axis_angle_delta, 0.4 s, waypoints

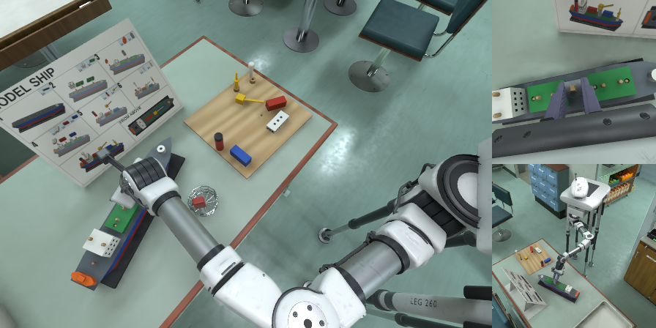R 916 180 995, 57 2 -82, 3 -100 0, 23. Base. Camera 556 268 1625, 13 -40 -91, -92 -38 3

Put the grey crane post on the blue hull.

position: 0.0 0.0 -1.1; gripper: 1.2
base: 0.0 0.0 0.0
